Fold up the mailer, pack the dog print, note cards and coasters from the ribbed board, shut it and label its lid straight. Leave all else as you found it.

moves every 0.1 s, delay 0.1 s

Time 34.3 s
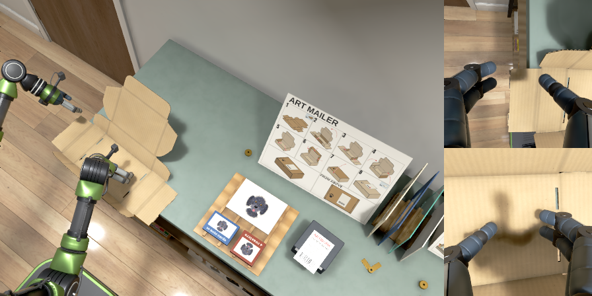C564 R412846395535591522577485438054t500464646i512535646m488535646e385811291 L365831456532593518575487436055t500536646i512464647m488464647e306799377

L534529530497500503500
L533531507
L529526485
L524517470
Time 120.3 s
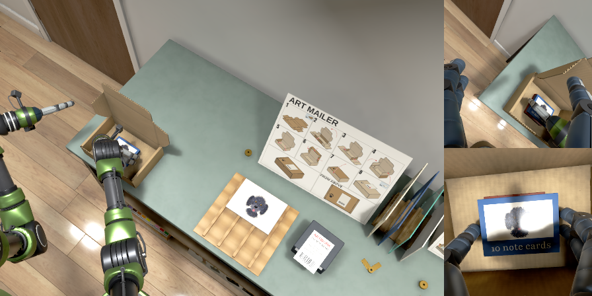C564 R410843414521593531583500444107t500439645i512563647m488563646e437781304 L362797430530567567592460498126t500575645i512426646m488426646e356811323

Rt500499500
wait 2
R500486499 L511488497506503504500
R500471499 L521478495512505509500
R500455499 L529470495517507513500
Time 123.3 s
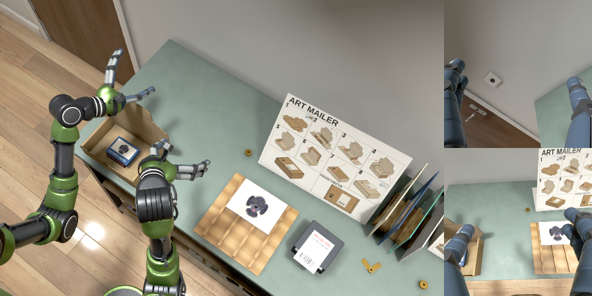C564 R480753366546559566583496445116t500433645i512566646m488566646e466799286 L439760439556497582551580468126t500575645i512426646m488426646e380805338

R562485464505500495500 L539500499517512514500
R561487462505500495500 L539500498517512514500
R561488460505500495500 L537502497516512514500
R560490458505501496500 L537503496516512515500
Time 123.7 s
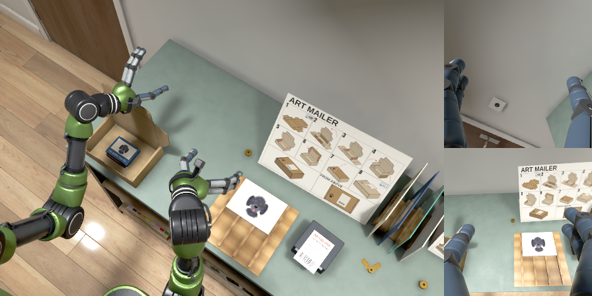C564 R501748355549552570583495445116t500433645i512566646m488566646e479800280 L452760439568492573533592479126t500575645i512426646m488426646e384803340

R558493456504501496500 L536504495516512515500
R556496454504500496500 L535505494516512514500
R554499451504500496500 L534505493516512514500
R551504448504500497500 L532507492516513514500
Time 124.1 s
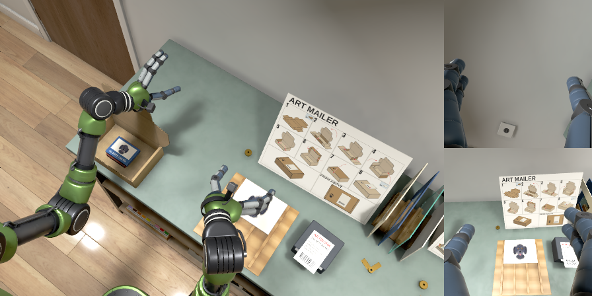C564 R518746343551547572583494445116t500433645i512566646m488566646e488801273 L462761438577492563518598491126t500575645i512426646m488426646e387801342

R547510446503500497500 L531507490516513514500
R543517445503500497500 L530509489515513514500
R538524445 L529510488515513515500
R531532446502500498500 L528511487515513515500
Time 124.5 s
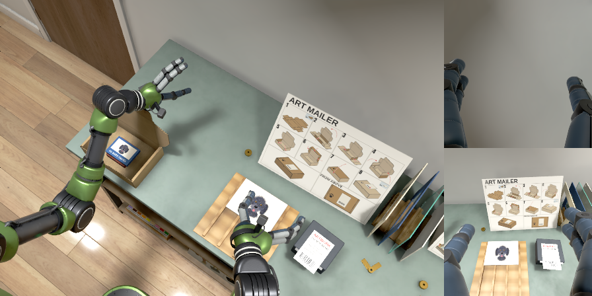C564 R534749326552542574583493445116t500433645i512566646m488566646e493804258 L473764435587495550502600507126t500575645i512426646m488426646e391799344

R525540447 L527511487515513515500
R518548451 L526512486515513514500
R512553454 L524512485515514514500
R507557459499500499500 L523513484515514514500
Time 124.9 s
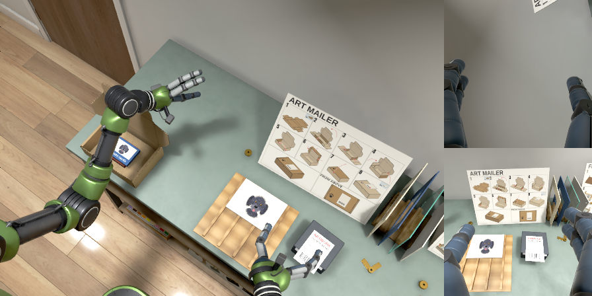C564 R544761309553540575583493445116t500433645i512566646m488566646e485810243 L483768430593503536488596525126t500575645i512426646m488426646e395798345

R503561463 L521513483515514514500
R500563466498500500500 L520514482514514514500
R498561470 L518514482513513514500
R497544479 L513510486509510510500
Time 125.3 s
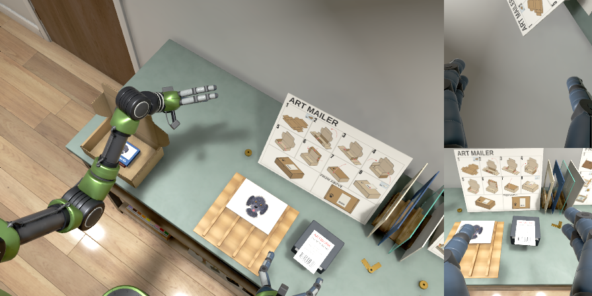C564 R546780297553540575584492446116t500433645i512566646m488566646e467814236 L490773425597513522479588543126t500575645i512426646m488426646e399796345

R497525488
R498509495 L502502497502502502500
hold
hold
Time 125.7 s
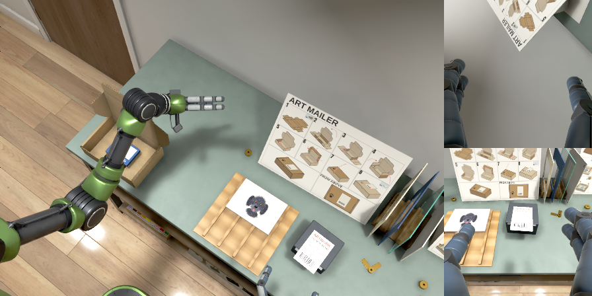C564 R545792292553540575584492446116t500433645i512566646m488566646e459815234 L494776421597520515475582552126t500575645i512426646m488426646e401795344

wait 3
R499499500 L498499500
L497499500
hold
hold
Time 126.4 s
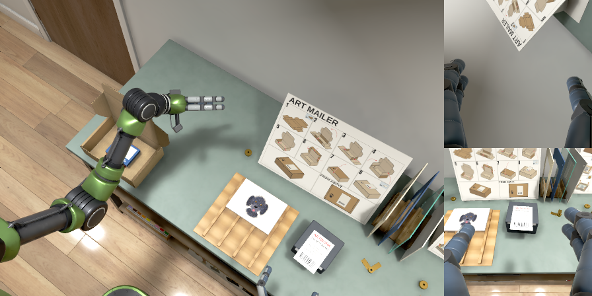C564 R545792292553541575583492446116t500433645i512566646m488566646e459815234 L494776422597520515475582552126t500575645i512426646m488426646e401795344

L499499499
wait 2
L505504493505505505500
L510509486509509509500
L514513481512513513500
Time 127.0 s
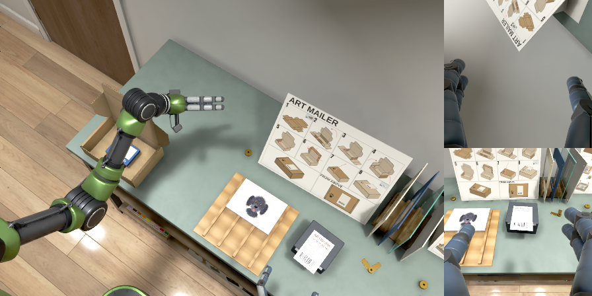C564 R545792292553541575583492446116t500433645i512566646m488566646e459815234 L494776421597521514475581553126t500575645i512426646m488426646e401795344

L515515478513514514500
L514516477514515514500
L513517476513515514500
L512517476513515514500
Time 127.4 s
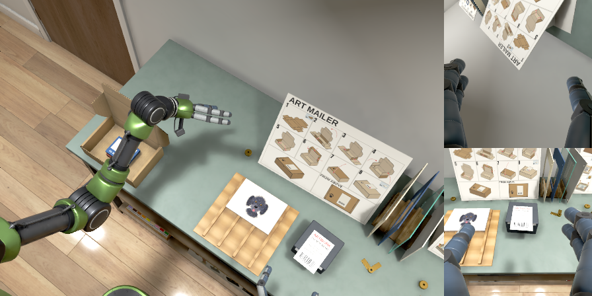C564 R545792292553541575583492446116t500433645i512566646m488566646e459815234 L499782414593536502473566570126t500575645i512426646m488426646e405794343

L512517476513515515500
L511517476513515515500
L511516476513516515500
L510516476513516515500
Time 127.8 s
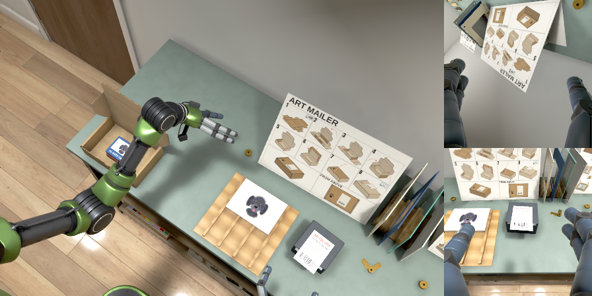C564 R545792292553541575583492446116t500433645i512566646m488566646e459815234 L503788407587549494476553581126t500575645i512426646m488426646e407794341

L510516475512516514500
L509516475512516514500
L509516474512516514500
L509516474512516515500
